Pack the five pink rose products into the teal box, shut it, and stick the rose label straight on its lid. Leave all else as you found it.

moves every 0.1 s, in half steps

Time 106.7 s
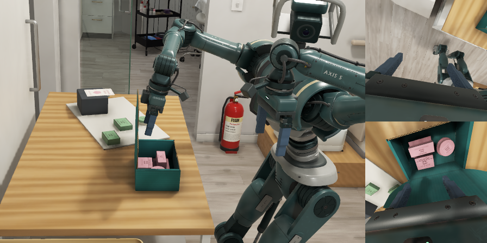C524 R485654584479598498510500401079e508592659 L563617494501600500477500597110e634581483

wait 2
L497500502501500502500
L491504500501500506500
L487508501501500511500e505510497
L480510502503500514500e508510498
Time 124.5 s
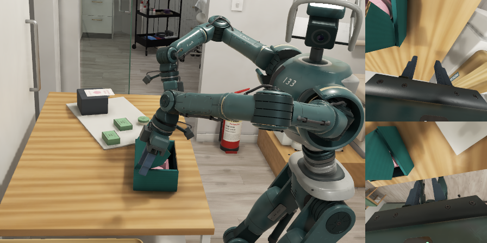C524 R506659625523593471505529596029e544593697 L484662532469595496510499400047e558590483

R490460487464514444500 L426514553505500460540
R487456482463520447500 L436516561504500466540
R484452479460524449500 L444520572504500470539
R480452477457528453500 L463526585503500477500
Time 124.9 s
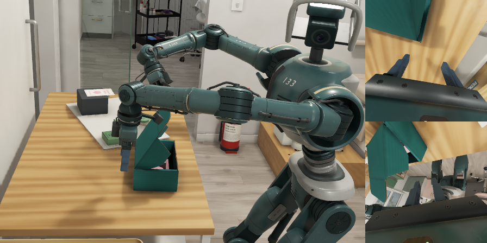C524 R503649622547565441534548581029e540602695 L471666547495600499510500400083e540598507

R478454473457534455500 L482532595502500487500
R478458469458540457500 L494536591502500495500
R477462467458546462500 L500540578500498496500
R477468467459550468500e529530536 L504540560499498498500
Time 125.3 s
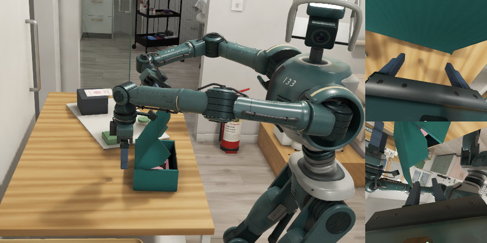C524 R498641615538528412570554547029e541610698 L470674566501600500510500401100e535606526

R479474466461554471500 L505536541
R481478470466550476500 L505524520
R483484478473542481500
R490490487484526488500
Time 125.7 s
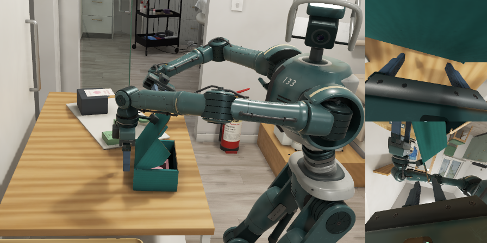C524 R494636609509502400588547509029e548616705 L471679570500600500510500401100e534609531

R497496495493510495500
hold
hold
R510502490499500507497 L506500503500502500500
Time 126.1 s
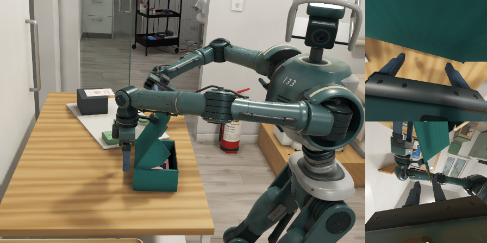C524 R494636609506500400588547506029e550618706 L471679570500600500510500401100e534609530

R519506480499502510500 L516500507500506500500
R515506466499502507500 L520500507500506500500
R508502457 L519500505500504500500
R503500457 L512500500
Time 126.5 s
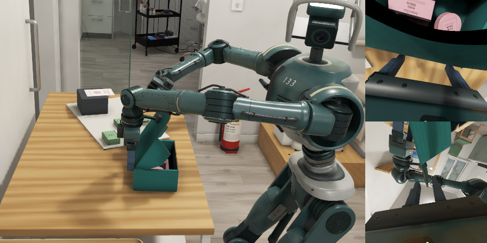C524 R497637601506500400586551505027e548619705 L475679571500600500507500400100e534608527

R502500467
R501500481500500500497
hold
R500500500500500500497
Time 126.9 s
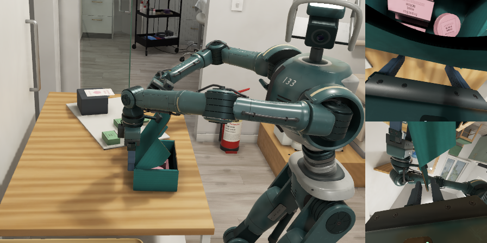C524 R497637598506500400586551505020e546619703 L475678571500600500506500400100e535607527

hold
R500500500500500500497
hold
R500500500500500500497
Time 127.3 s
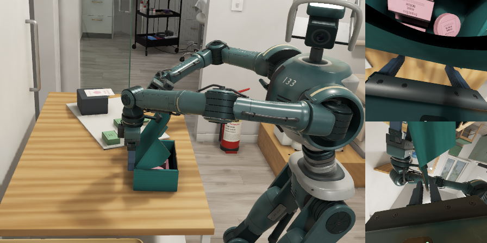C524 R497637598506500400586551505014e546619703 L475678571500600500506500400100e535607527

hold
R500500500500500500497
hold
R500500500500500500497
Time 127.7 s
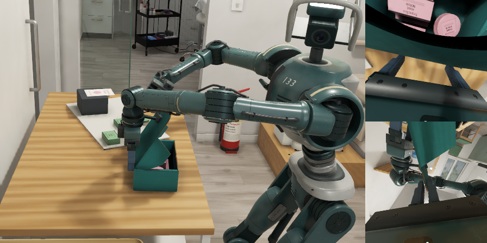C524 R497637598506500400586551505011e546619703 L475678571500600500506500400100e535607527

hold
R500500500500500500497
hold
hold
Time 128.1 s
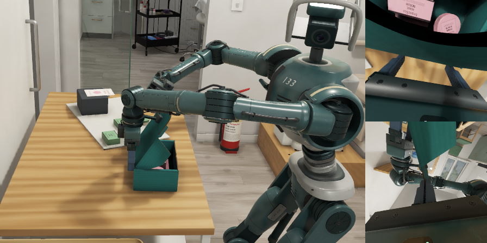C524 R497637598506500400586551505002e546619703 L475678571500600500506500400100e535607527

R503502501499500510500
R507504501499500523500
R513510502497500540506
R514514501495500553500
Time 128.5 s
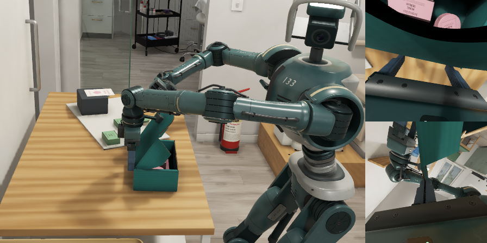C524 R499638598506500400573568504002e547621704 L475678571500600500506500400100e535607527

R514518501496500562500
R513522502495500569500e511518508
R510524501494502572500
R507526501496502571500
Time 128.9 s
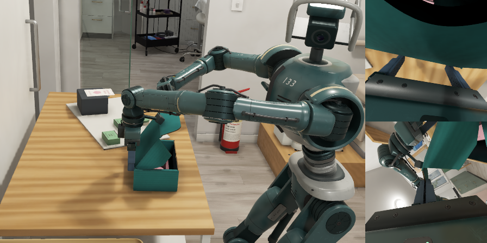C524 R502643598506499400531595501002e549626705 L475678571500600500506500400100e535607527

R503528501497502573500
R500528500497502573500
R496528500496502571500
R493528499495502569500
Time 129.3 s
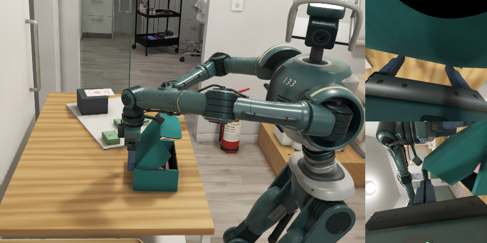C524 R502648598507499400478598498002e551632705 L475678571500600500506500400100e535607527

R488528500496502566500
R486526499497502559500e498518492
R486520499499502544500
R488516500501502530500
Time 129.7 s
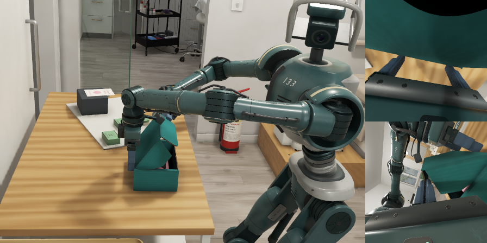C524 R501652598507499400442581495002e551636703 L475678571499600500507500400100e535607527

hold
R496508500502504499500
R500498500503504473500
R503490501504502450500
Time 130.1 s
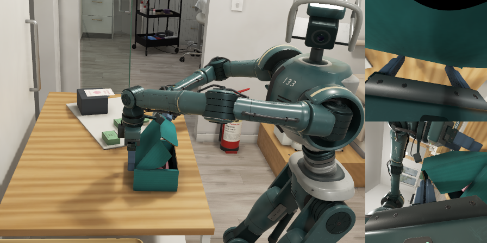C524 R501651598507500400449586496002e551636703 L475678571499600500507500400100e535607527

R503486501505502440500
R502484499506502442500
R502488499505502451500
R500492500503502464522
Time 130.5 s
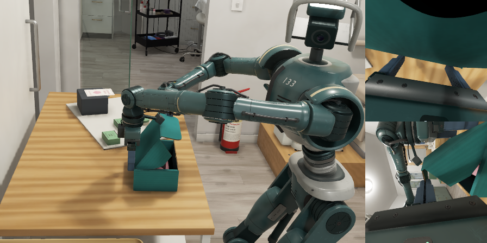C524 R502648598506500400483598499002e551632705 L475678571500600500507500400100e535607527

hold
R499498498501500493500
hold
hold
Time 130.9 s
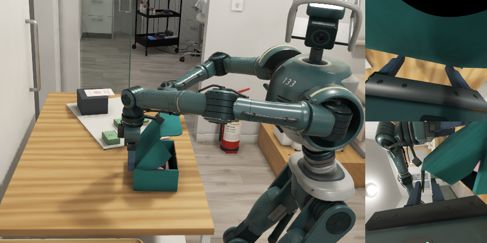C524 R502647598506500400488599499024e551632705 L475678571500600500507500400100e535607527

R500500500
R499500503
R499500514
R500500528
R497500536 L501500502500502500500
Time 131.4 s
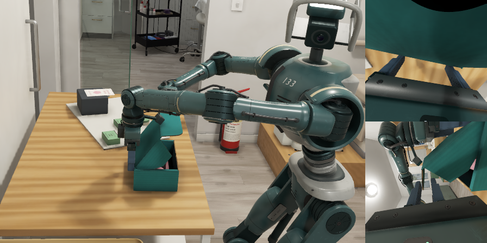C524 R502647602506500400488599499024e552631706 L475678571500600500507500400100e535607527

R496500539
R499500531
R498500522
R500500512
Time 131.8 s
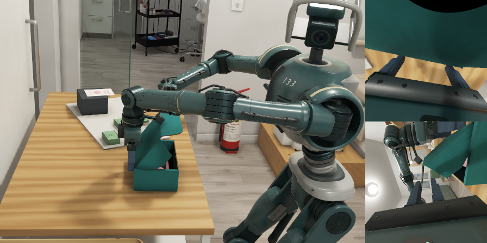C524 R501647608506500400488599499024e555630709 L475678571500600500506500400100e535607527

hold
hold
hold
R496496497498500522540e496496497
R492490498495500544500
